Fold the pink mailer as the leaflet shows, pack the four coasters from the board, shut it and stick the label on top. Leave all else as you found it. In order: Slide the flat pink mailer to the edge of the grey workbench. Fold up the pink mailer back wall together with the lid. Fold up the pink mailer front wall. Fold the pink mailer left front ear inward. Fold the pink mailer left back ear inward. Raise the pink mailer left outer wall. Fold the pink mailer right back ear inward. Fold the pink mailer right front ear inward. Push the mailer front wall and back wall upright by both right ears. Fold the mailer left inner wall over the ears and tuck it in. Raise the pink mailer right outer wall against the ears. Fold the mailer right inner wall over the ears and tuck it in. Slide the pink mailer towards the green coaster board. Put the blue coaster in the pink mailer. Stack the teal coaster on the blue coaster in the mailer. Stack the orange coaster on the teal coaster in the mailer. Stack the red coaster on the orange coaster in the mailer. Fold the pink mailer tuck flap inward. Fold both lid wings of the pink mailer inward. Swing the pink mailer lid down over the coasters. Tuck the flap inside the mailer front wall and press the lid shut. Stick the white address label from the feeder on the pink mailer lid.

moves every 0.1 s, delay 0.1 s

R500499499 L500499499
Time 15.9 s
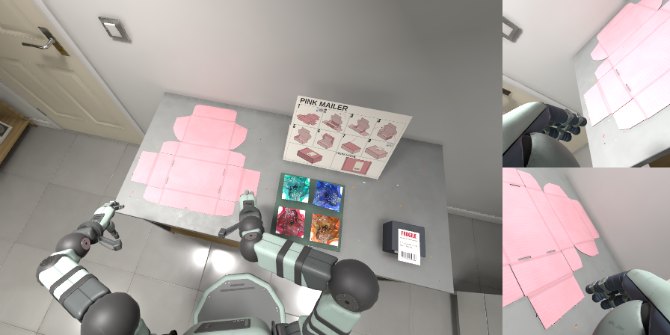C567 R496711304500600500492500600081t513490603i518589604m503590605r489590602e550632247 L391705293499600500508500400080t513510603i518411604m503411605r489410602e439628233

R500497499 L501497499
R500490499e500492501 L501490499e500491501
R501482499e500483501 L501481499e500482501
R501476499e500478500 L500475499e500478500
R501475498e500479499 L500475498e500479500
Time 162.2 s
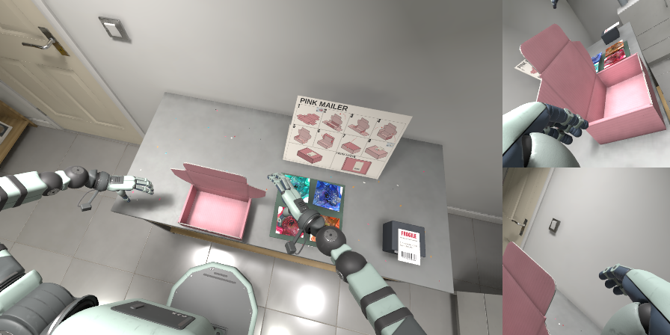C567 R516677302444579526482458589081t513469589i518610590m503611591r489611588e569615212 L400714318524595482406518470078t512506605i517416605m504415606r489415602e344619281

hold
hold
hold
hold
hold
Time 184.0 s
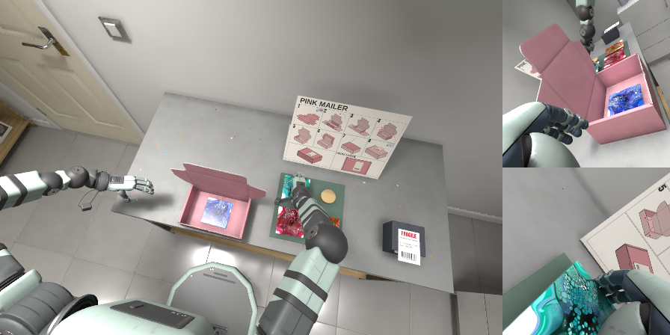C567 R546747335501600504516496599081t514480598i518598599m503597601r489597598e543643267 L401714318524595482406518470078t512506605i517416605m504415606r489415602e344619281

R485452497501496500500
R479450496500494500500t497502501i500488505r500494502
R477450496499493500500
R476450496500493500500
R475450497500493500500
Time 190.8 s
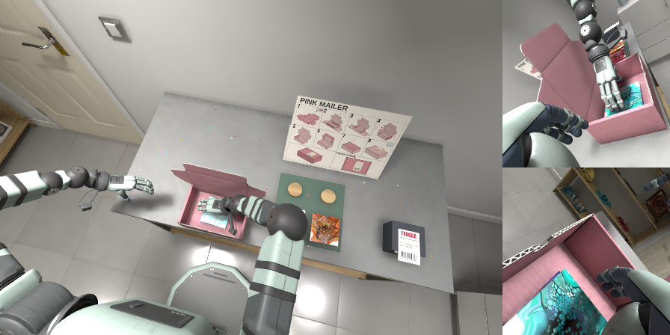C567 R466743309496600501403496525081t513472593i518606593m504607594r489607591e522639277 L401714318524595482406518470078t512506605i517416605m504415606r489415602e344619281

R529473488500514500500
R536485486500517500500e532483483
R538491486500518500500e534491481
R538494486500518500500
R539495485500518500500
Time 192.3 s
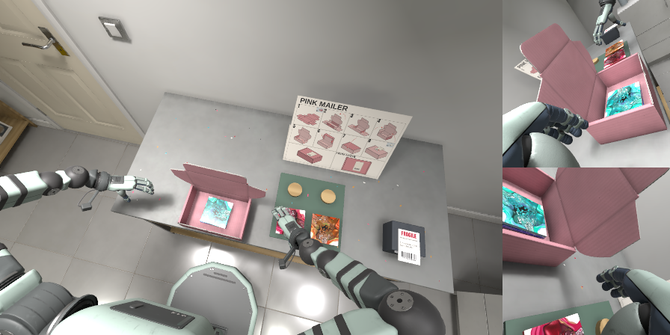C567 R532722288498600504462495592081t513472593i518606593m504607594r489607591e566617232 L401714318524595482406518470078t512506605i517416605m504415606r489415602e344619281

R547502486499518500500e508502472
R544505489499518499500
R540509492500518499500
R537512497500518500500
R534516500500519500500
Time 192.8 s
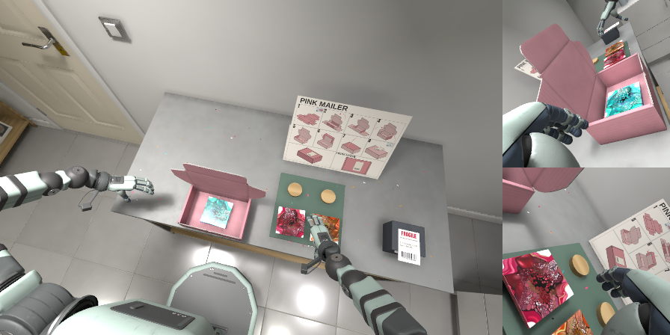C567 R556724282500600504494496600081t513472593i518606593m504607594r489607591e570619217 L401714317524595482406518470078t512506605i517416605m504415606r489415602e344619281

R531518503500519499500
R523514503500514499500
R510506501
hold
R499499499
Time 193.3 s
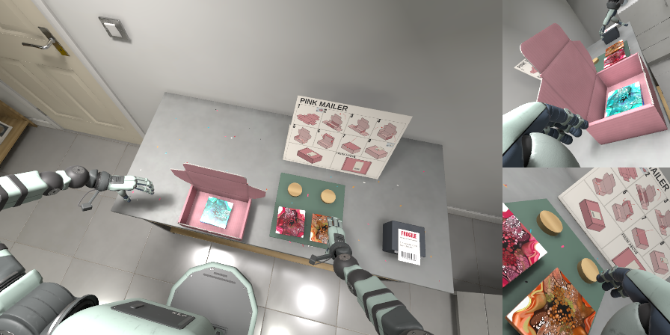C567 R570731283501600504521496598081t513472593i518606593m504607594r489607591e571625218 L401714318524595482406518470078t512506605i517416605m504415606r489415602e344619281

hold
R500499499
R502505505t500497497i500503497m500504497r500504497
R504517516t500497496
R504526521500499500500i500503497m500503497
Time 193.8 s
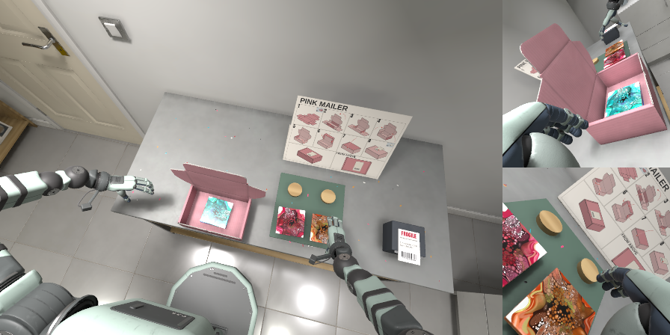C567 R571732284501600504521496598081t513471592i518607592m504608594r489608590e571626219 L401714317524595482406518470078t512506605i517416605m504415606r489415602e344619281

R503528520
R502526514
R500523505
R499516499
R500507498
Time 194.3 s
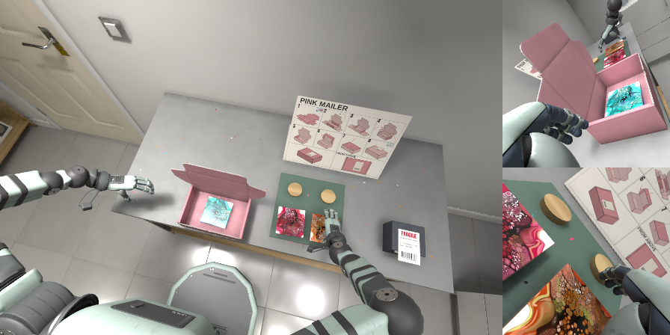C567 R572748293501600504520496598081t513469589i518610589m504611591r489611588e568639234 L401714318524595482406518470078t512506605i517416605m504415606r489415602e344619281

R500501499
hold
hold
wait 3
R499499499
hold
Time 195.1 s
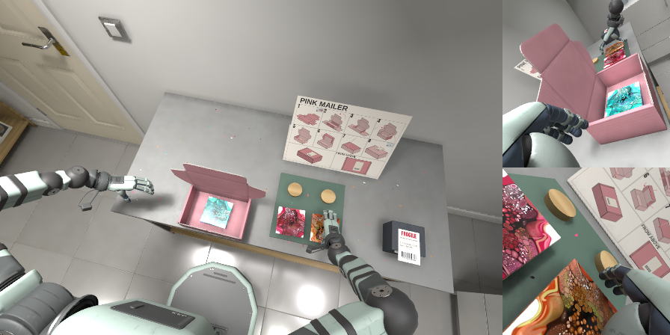C567 R572749293501600504520496598081t513469588i518610589m504611591r489611588e568639235 L401714317524595482406518470078t512506605i517416605m504415606r489415602e344619281

hold
R500499499500499500500
Rt500501503i500498502m500498502r500498501
Rt500505505i500495504m500495504r500495504
Rt500508507i500492507m500492507r500492507
Rt500510508i500490508m500490508r500490508
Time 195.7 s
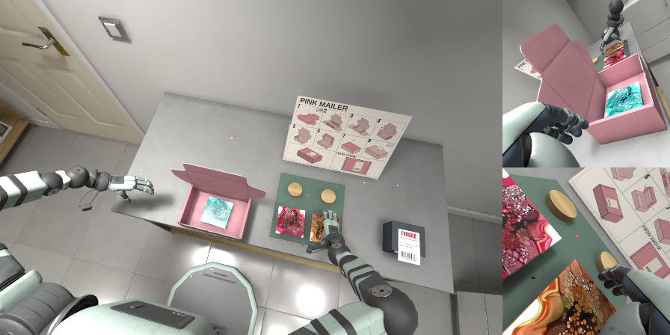C567 R572748293501600504519496598081t513470591i518608591m504608593r489609589e568639235 L401714318524595482406518470078t512506605i517416605m504415606r489415602e344619281

Rt500508506i500489508m500489508r500489508
Ri500489507m500489507r500489507
Rt500497497i500497501m500499499r500499500
Rt499501499i500496501m500500498r500497501
Rt499507503i500495501m500500498
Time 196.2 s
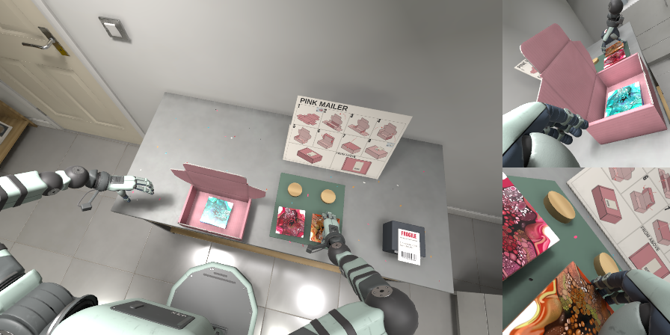C567 R572748293501600505519495598081t513476596i518598600m504597602r489597599e568639235 L401714318524595482406518470078t512506605i517416605m504415606r489415602e344619281

Rt500507503i500493502m500497500
Rt500507503i500489504m500494503r500497501
Rt500508503i500488505m500493503r500496501
hold
Rt498506503i500487505m500494502
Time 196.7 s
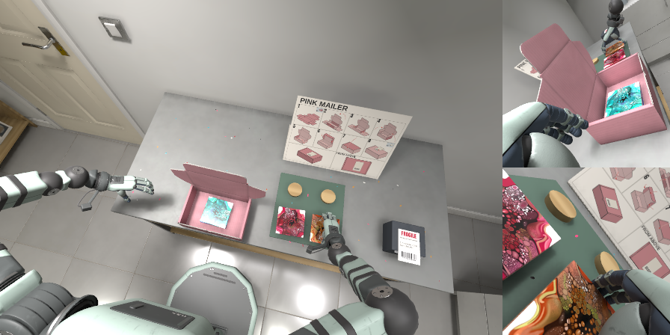C567 R572748293501600504519496598081t514480598i518597600m504597601r489597599e568639235 L401714317524595482406518470078t512506605i517416605m504415606r489415602e344619281

Rt497506502r501497501
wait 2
Rt500502502i500494503m500497501r500498501
Rt500499500i500499500m500499500r499500500
Rt499500500i500500499m500500499
Rt500500499i500501499m500501499r500501499
Rt501499499m500501499r500501499
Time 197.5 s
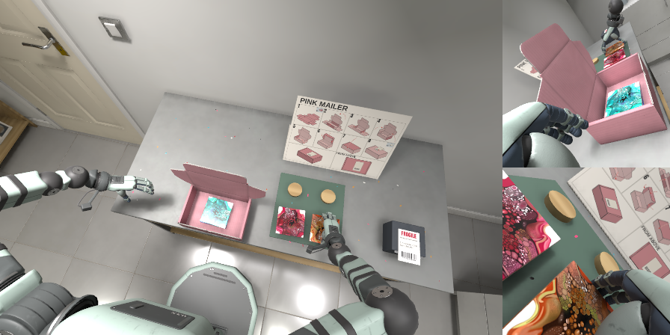C567 R572748293501600504519496598081t514478598i518598599m504597601r489597598e568639235 L401714318524595482406518470078t512506605i517416605m504415606r489415602e344619281

Rt501498499i500501500m500501500r500502499
Rt499495496i500504497m500505496r500505497
Rt498492492i500509492m500509494r501508494
Rm500509493
Rt499497497i500505496r500506495
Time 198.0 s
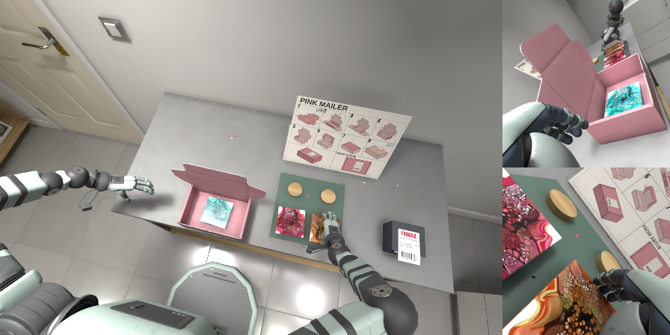C567 R572749293501600504519496598081t514473593i518603595m503603597r489603595e568639235 L401714318524595482406518470078t512506605i517416605m504415606r489415602e344619281

Rt499500500r500504497
hold
R500500499
R500502499
hold
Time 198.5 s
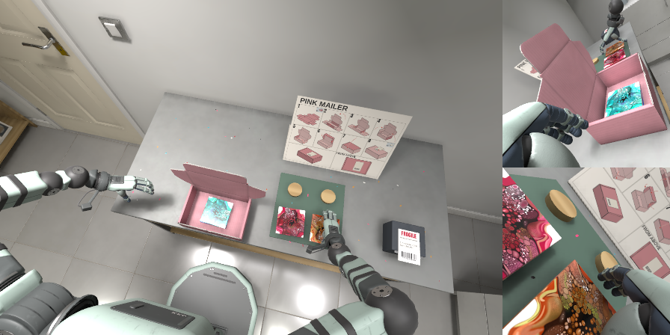C567 R572749293501600504519496598081t512470590i518608591m503609592r489609590e568639235 L401714318524595482406518470078t512506605i517416605m504415606r489415602e344619281

hold
hold
Rt500502502i500498502m500498502r500498502
Rt500505504i500494504m500495504r500495504
Rt500508506i500491506m500492506r500491506
Rt500510507i500490507m500490507r500490507
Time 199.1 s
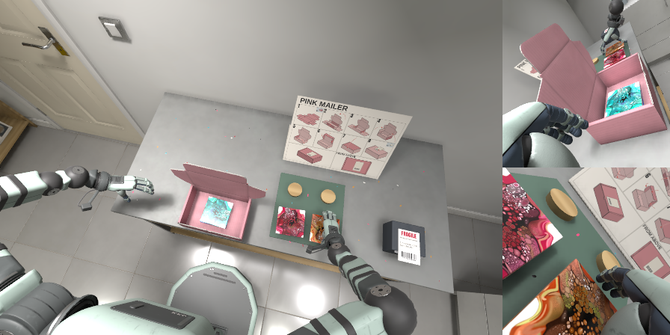C567 R572749293501600504519496598081t512473593i518604594m503606595r490605592e568640235 L401714318524595482406518470078t512506605i517416605m504415606r489415602e344619281

Rt501502503i500489507m500489507r500489507
Rt500495496i500498502m500489507r500489506
Rt500499498i500498500m500500499r500499500
Rt499507503i500497501r500499500
Rt500514508i500494502m500503497r500501500
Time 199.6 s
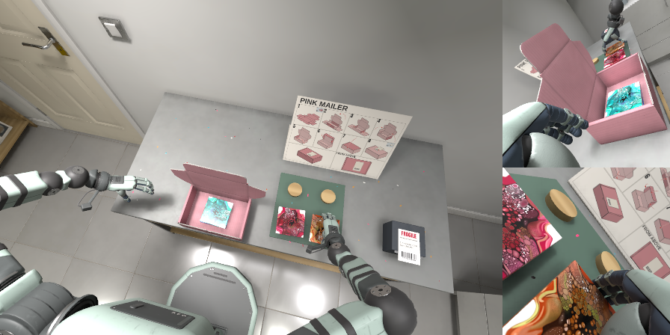C567 R572749293501600504519496598081t513472593i518597599m503596602r489595599e568640235 L401714318524595482406518470078t512506605i517416605m504415606r489415602e344619281

Rt499509505i500497501m500499500
R500500500t499504502i500495502r500496501
Rt498503501i500493503m500497501r500493502
Rt498503501i500492504m500496501
Rt498504501i500491504r501495502
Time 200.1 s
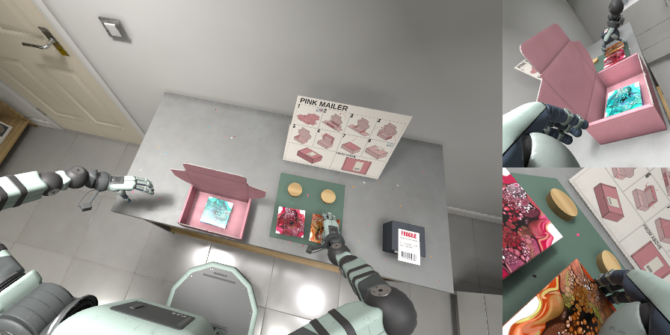C567 R572749293501600504519496598081t513480598i518599599m503598600r489596599e568640235 L401714317524595482406518470078t512506605i517416605m504415606r489415602e344619281

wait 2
R499486499t496502501
R496472499500499500500
R484465501501493500500e504475485
R471465501500487500500e501476490
R463468502500483500500e498477496
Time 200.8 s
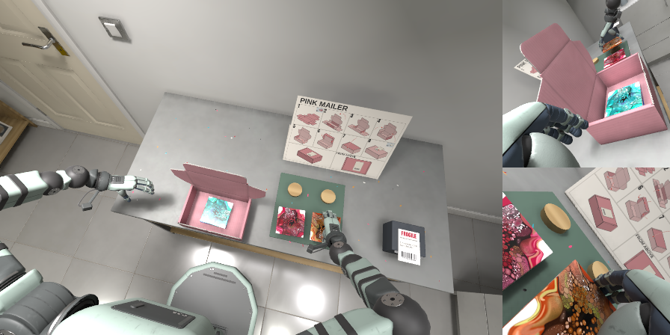C567 R569740293501600504515496599081t512479598i518598599m503597600r490597599e570632230 L401714318524595482406518470078t512506605i517416605m504415606r489415602e344619281

R460473503500481500500e496480501
R460476503500481500500t499502500i500491503r500494502
R460476503500481500500
R460476501500481500500
R459478500500482500500
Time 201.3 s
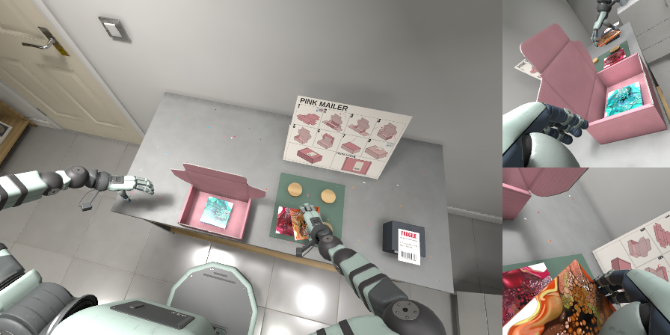C567 R548725295500600504480496598081t513479598i518598599m503597600r489596599e567621230 L401714318524595482406518470078t512506605i517416605m504415606r489415602e344619281

R458484497500482501500
R457491495500482501500t496501500
R454501493500483500500
R452509493500484500500
R449509497500483501500
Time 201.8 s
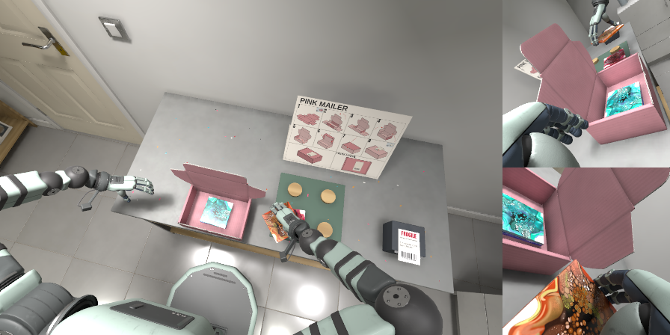C567 R525719294498600504449496586081t512479597i518598599m503597600r489596599e562615238 L401714317524595482406518470078t512506605i517416605m504415606r489415602e344619281

R448505502500482501500e479508534
R448504506500482500500e475507535
R450505510500482500500
R452506513500481500500
R454507515501481500500
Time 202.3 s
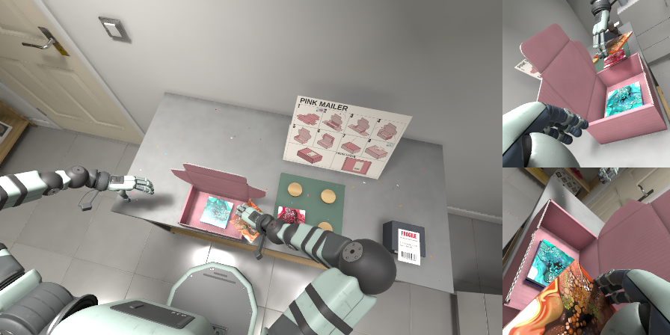C567 R497724296497600502423496564081t512479597i518597599m503597600r489596599e550618257 L401714318524595482406518470078t512506605i517416605m504415606r489415602e344619281

R455509517501482501500
R456512518500482501500
R458518517500482500500t498501500i500491504m501497501
R463524515500484500500
R476533509500490501500
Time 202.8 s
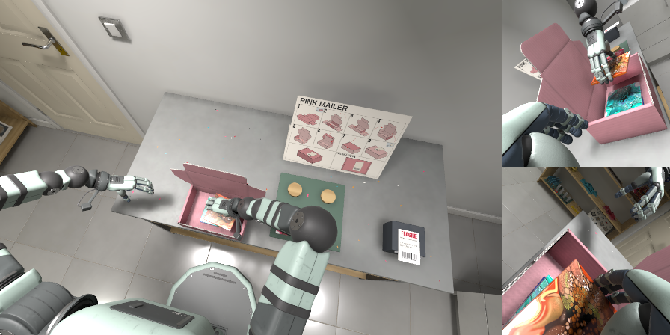C567 R472731306496600501406496533081t512479597i518597599m504597601r489596599e529627273 L401714318524595482406518470078t512506605i517416605m504415606r489415602e344619281

R491538503
R500533499501499500500
R502523498
R501511498
hold
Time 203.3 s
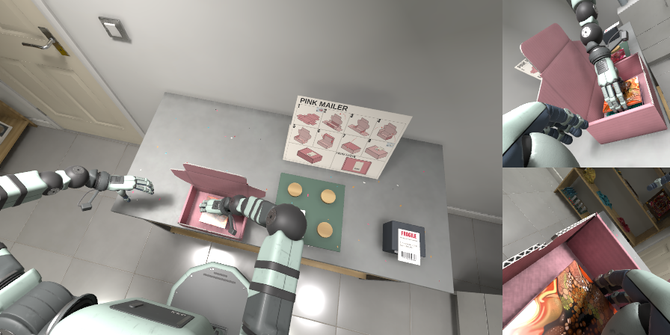C567 R465749309496600501403496524081t512478596i518597600m504597601r490596599e521644278 L401714318524595482406518470078t512506605i517416605m504415606r489415602e344619281

hold
hold
Rt499501500i499491503m500498500
hold
hold
R501499499
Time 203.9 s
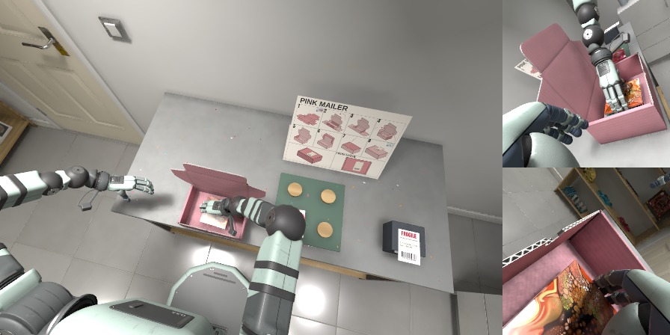C567 R465749309496600501403496524081t513478596i518597600m504596601r489595599e521644278 L401714318524595482406518470078t512506605i517416605m504415606r489415602e344619281

hold
R501499499
hold
hold
R501500499
R501502499
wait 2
Rt498502501i500494502m500499500r501496501
Rt499500500i500498501r500499501
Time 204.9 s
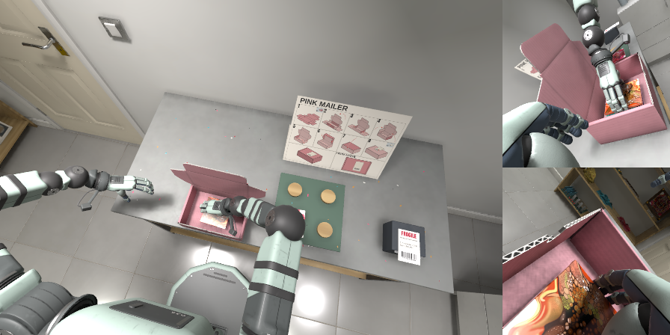C567 R465749309496600501403496524081t513476596i518599599m504598600r489597599e521645278 L401714318524595482406518470078t512506605i517416605m504415606r489415602e344619281

Rt500499500i500501500m500501500r500501500
Rm500501500
Rt500499499i500500499m500501499r500500499
Rt499499499m500501499r500501499
Rt499497497i500502497m500503497r500503497
Rt500495496i500507495m500507495r500507495
Rt500495495i500507495r500508494
Rt500498498i500505497m500505497r500507495
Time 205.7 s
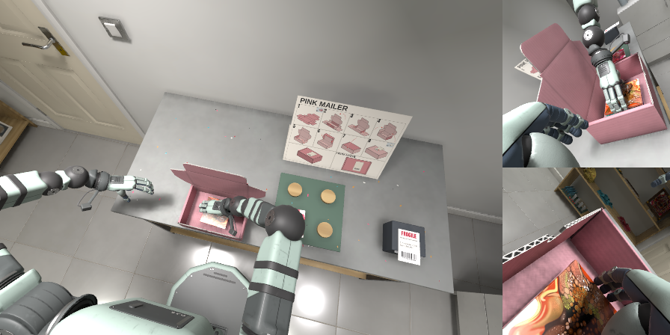C567 R465749309496600501403496524081t512472592i518603595m504603596r489602595e521645278 L401714318524595482406518470078t512506605i517416605m504415606r489415602e344619281

Rt500501501
hold
R501498499
R501487499
R501474499e507480499
R506463498e514470495
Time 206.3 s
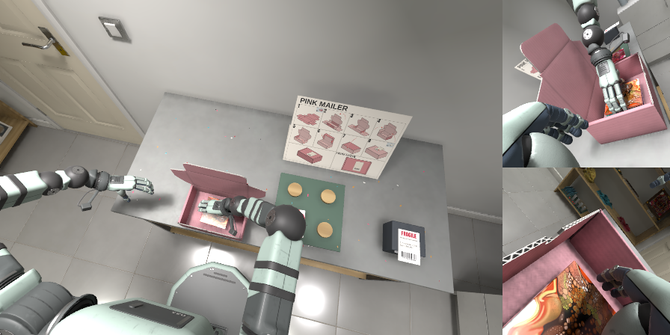C567 R465746309496600501403496524081t513472592i518606592m504606594r489607591e522640277 L401714318524595482406518470078t512506605i517416605m504415606r489415602e344619281

R515458497e516463492
R528464495e521466488
R540473493
R547480493
R549483493
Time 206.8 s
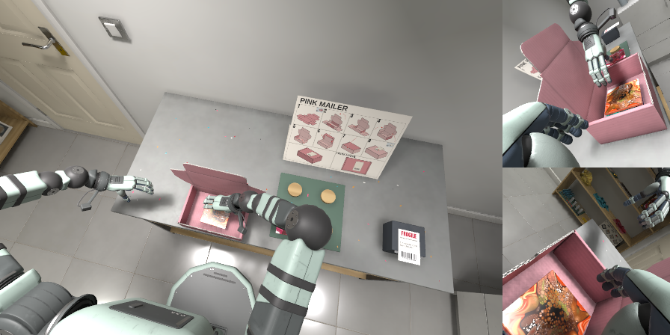C567 R476729307496600501403496524081t513472592i518607592m504606594r489607591e532626272 L401714318524595482406518470078t512506605i517416605m504415606r489415602e344619281

R549484491500499500500
R548484490
R548487489500499500500
R548489489
R550492492500499500500
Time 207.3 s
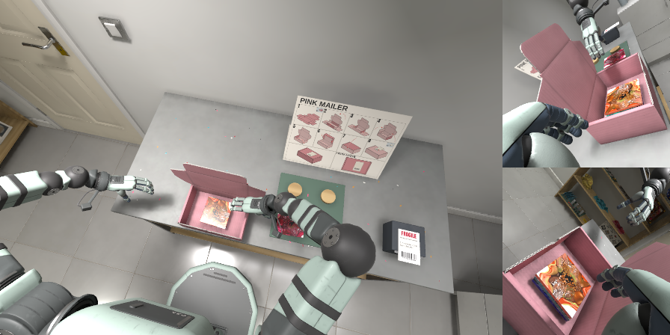C567 R506720302496600502403496523081t513472592i518607592m504606594r489607591e548616258 L401714318524595482406518470078t512506605i517416605m504415606r489415602e344619281

R551495494e519502482
R551499495499499500500
R551502495
R548510495
R545519496
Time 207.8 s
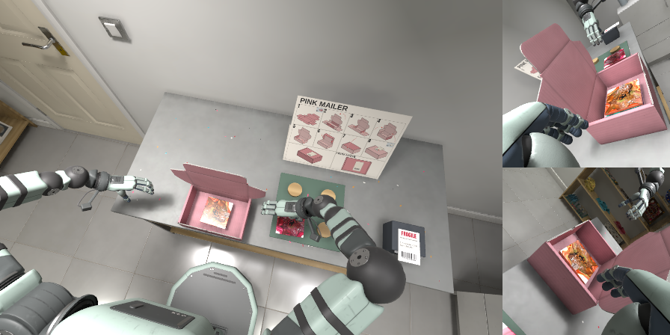C567 R531719299496600501402495521081t513472592i518606592m504606594r489607591e555618251 L401714318524595482406518470078t512506605i517416605m504415606r489415602e344619281

R541529495
R534532496
R520521496
hold
R499499499
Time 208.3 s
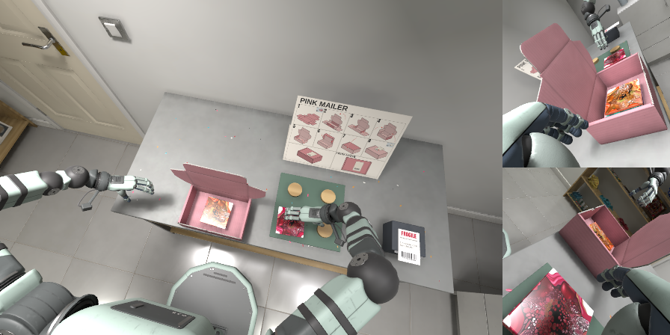C567 R550732297495600500402495521081t513472592i518606593m504606594r489607591e560633250 L401714318524595482406518470078t512506605i517416605m504415606r489415602e344619281

hold
hold
hold
R499500500
hold
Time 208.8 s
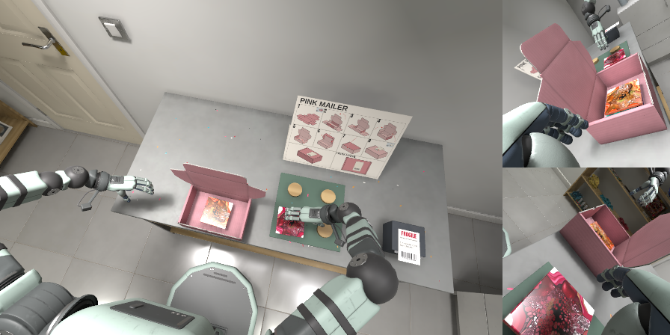C567 R550732297496600501402496521081t513472592i518606593m504606594r489607591e560633250 L401714318524595482406518470078t512506605i517416605m504415606r489415602e344619281

hold
R499499499
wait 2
R489511501500498500500t500497497i500504497m500505497r500504497
R478524502500496500500
R477529502500496500500
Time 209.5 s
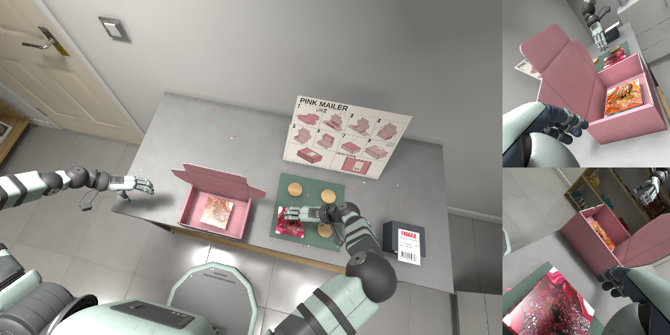C567 R546735298496600500402496519081t512470591i518609591m504609593r489609589e557637253 L401714317524595482406518470078t512506605i517416605m504415606r489415602e344619281

R483527501501497500500m500501499
R491524500
R497521499
R500512498500500500500
hold
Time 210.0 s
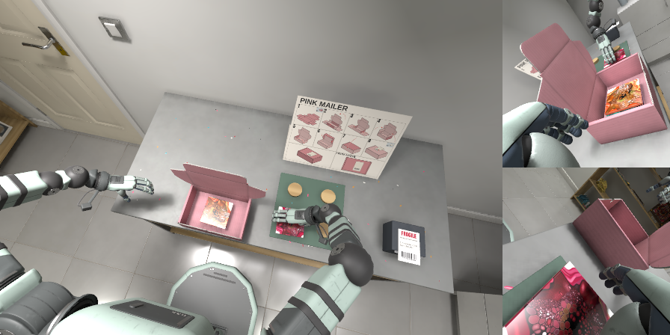C567 R540748299496600501401496516081t512469589i518610590m504611591r489611588e555646256 L401714318524595482406518470078t512506605i517416605m504415606r489415602e344619281

hold
hold
hold
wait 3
Rt500503503i500496503m500496503r500496503
Rt500506506i500492506m500493506r500492506
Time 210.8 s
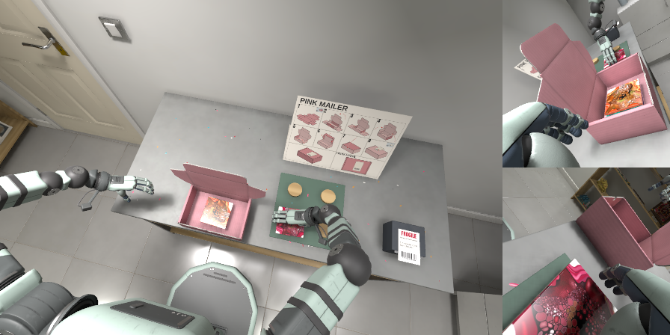C567 R540749299496600501401496516081t512469589i518610590m504611591r489611588e554647256 L401714318524595482406518470078t512506605i517416605m504415606r489415602e344619281

Rt500509508i500490508m500490508r500490508
Rt500509507i500489508m500489508r500489508
Rt500507504i500489507m500489507r500489507
Rt500497498i500497502m500493504r500494504
Rt500498498i500497501m500500499r500498501
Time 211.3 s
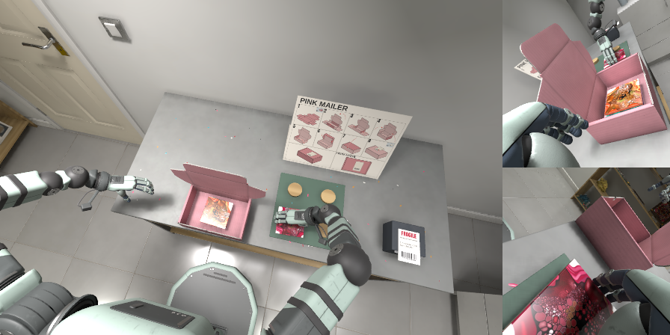C567 R540749299496600501401495516081t513477597i518599599m504599601r489599598e554647256 L401714318524595482406518470078t512506605i517416605m504415606r489415602e344619281

Rt499505502i500496501m500500498r500498501
Rt500508504i500494502m500498499r500496501
Rt500507503
Rt500509504i500489505m500493503r500495502
Ri500488505
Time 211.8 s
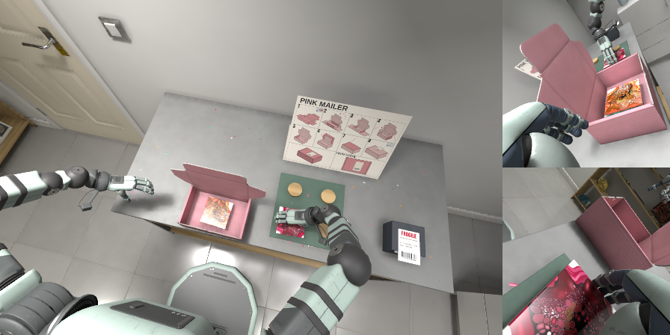C567 R540749299496600501401496516081t514479598i518598599m504597600r489597599e554647256 L401714318524595482406518470078t512506605i517416605m504415606r489415602e344619281

Rt498506503
Rt497506502r501495502
hold
hold
R500487499r501494502
R499471499
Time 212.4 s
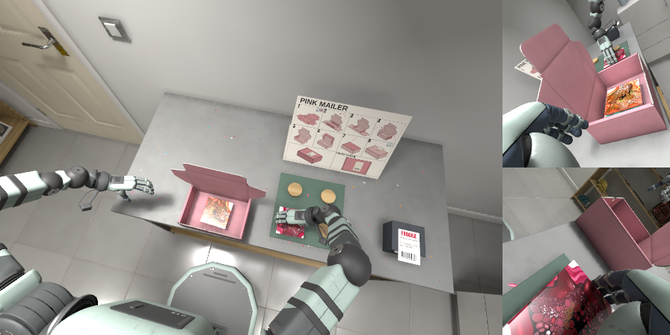C567 R540748299495600501401495516081t514480598i518597600m504597602r489596599e554647256 L401714318524595482406518470078t512506605i517416605m504415606r489415602e344619281

R495458498
R490451497t496504501i500488504e504455491
R487447497e502454489
R485446497
R485447497
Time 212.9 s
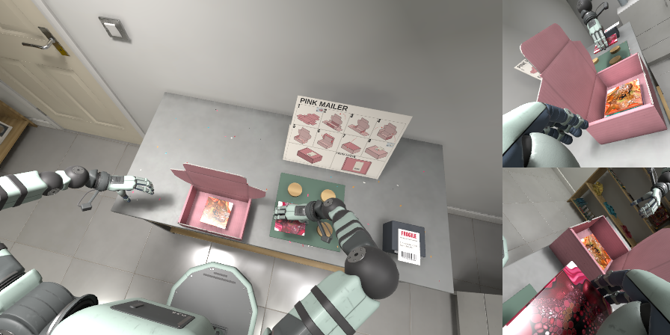C567 R535721298496600501401496516081t514480598i518597600m504597602r490596599e556620251 L401714317524595482406518470078t512506605i517416605m504415606r489415602e344619281

R485448497500501500500
R482449497
R478451496t496503501r500493502
R470457497499501500500
R461467498
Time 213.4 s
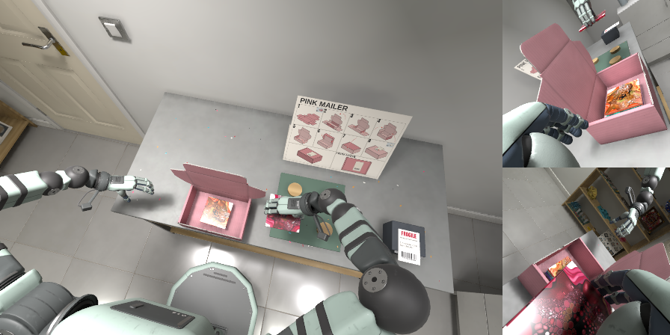C567 R526697297496600501402496517081t513480598i518597600m504596602r489596599e553603244 L401714318524595482406518470078t512506605i517416605m504415606r489415602e344619281

R454483501500502501500
R450499503
R451513504500502500500
R454523506500502500500
R458531507500502500500
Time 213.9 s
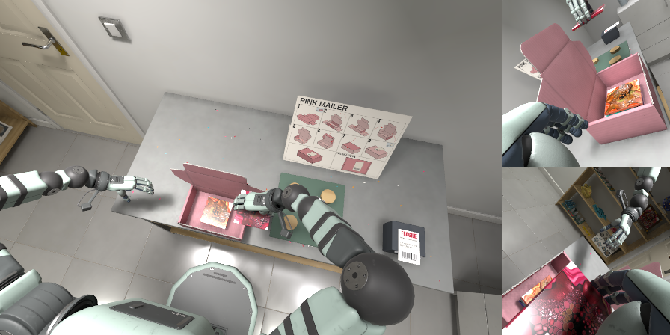C567 R500695299496600501402496521081t513479598i518596600m504596602r489596599e544597247 L401714318524595482406518470078t512506605i517416605m504415606r489415602e344619281

R462535508501502500500e485528533
R464537508e484532532
R466538509501501501500
R465538509i500488504m501494501
R466538509500501500500
